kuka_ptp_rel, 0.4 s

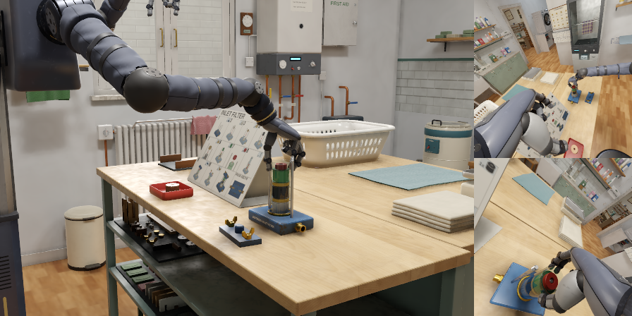R joints 13 59 -19 94 40 -59 34, 530 -469 165, -4 -2 -100, 97 -26 -3, 49, tips 18 10 124, 24 74 125, 6 74 125, -10 43 56, -22 41 51. L joints 95 28 -53 104 100 -85 40, 424 -7 592, -26 -23 -94, -67 75 0, 47, tips 15 -4 125, 15 -89 126, 6 -43 74, -10 -40 66, -21 -39 59. Torso joints 924. Camera -324 -1482 436, 56 81 -19, 82 -57 0

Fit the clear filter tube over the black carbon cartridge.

R: PTP_REL {A1 -0.24, A2 0.76, A3 -0.51, A4 -0.89, A5 3.35, A6 2.81, A7 -5.36}
R: GRIP(34.0)
L: PTP_REL {A1 0.03, A2 0.00, A3 0.01, A4 0.08, A5 0.01, A6 0.00, A7 0.08}
L: GRIP(47.5)
